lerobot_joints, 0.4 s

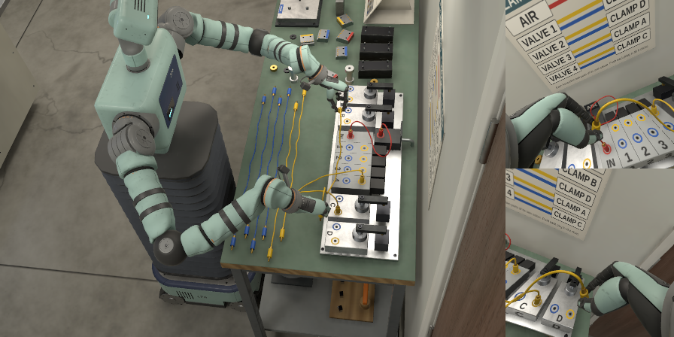R joints 39 64 -29 106 74 -74 83, 547 -280 208, 12 35 -93, 97 -23 4, 2, tips 12 29 104, 13 51 105, 6 37 55. L joints 50 31 -31 100 59 -100 98, 570 95 207, 12 -34 -93, -97 -22 -5, 3, tips 13 -28 105, 14 -49 106, 5 -38 53. Torso joints 330. Base. Camera 687 -1132 1615, -20 56 -80, 98 16 -13
{"right_j1.pos": 39.4, "right_j2.pos": 64.0, "right_j3.pos": -28.9, "right_j4.pos": 105.8, "right_j5.pos": 73.6, "right_j6.pos": -74.3, "right_j7.pos": 83.1, "right_grip.pos": 3, "right_thumb_x.pos": 12.2, "right_thumb_y.pos": 29.5, "right_thumb_z.pos": 104.5, "right_index_x.pos": 13.0, "right_index_y.pos": 51.4, "right_index_z.pos": 105.3, "right_middle_x.pos": 5.7, "right_middle_y.pos": 36.9, "right_middle_z.pos": 55.4, "left_j1.pos": 50.0, "left_j2.pos": 30.7, "left_j3.pos": -31.5, "left_j4.pos": 100.1, "left_j5.pos": 58.9, "left_j6.pos": -99.7, "left_j7.pos": 98.5, "left_grip.pos": 4, "left_thumb_x.pos": 12.7, "left_thumb_y.pos": -27.7, "left_thumb_z.pos": 104.7, "left_index_x.pos": 13.9, "left_index_y.pos": -48.7, "left_index_z.pos": 106.4, "left_middle_x.pos": 5.4, "left_middle_y.pos": -37.5, "left_middle_z.pos": 53.4, "t1.pos": 329.5, "forward.pos": 0.0, "left.pos": 0.0, "turn_left.pos": 0.0}

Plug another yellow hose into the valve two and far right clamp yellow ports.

{"right_j1.pos": 35.3, "right_j2.pos": 56.6, "right_j3.pos": -25.2, "right_j4.pos": 94.2, "right_j5.pos": 73.1, "right_j6.pos": -57.4, "right_j7.pos": 74.3, "right_grip.pos": 0, "right_thumb_x.pos": 13.2, "right_thumb_y.pos": 40.5, "right_thumb_z.pos": 101.5, "right_index_x.pos": 14.9, "right_index_y.pos": 40.4, "right_index_z.pos": 101.4, "right_middle_x.pos": 5.7, "right_middle_y.pos": 37.9, "right_middle_z.pos": 53.4, "left_j1.pos": 50.4, "left_j2.pos": 22.2, "left_j3.pos": -30.9, "left_j4.pos": 83.6, "left_j5.pos": 47.2, "left_j6.pos": -73.6, "left_j7.pos": 92.7, "left_grip.pos": 0, "left_thumb_x.pos": 14.5, "left_thumb_y.pos": -40.8, "left_thumb_z.pos": 100.7, "left_index_x.pos": 15.8, "left_index_y.pos": -35.1, "left_index_z.pos": 101.7, "left_middle_x.pos": 5.4, "left_middle_y.pos": -37.5, "left_middle_z.pos": 52.9, "t1.pos": 329.5, "forward.pos": 0.0, "left.pos": 0.0, "turn_left.pos": 0.0}
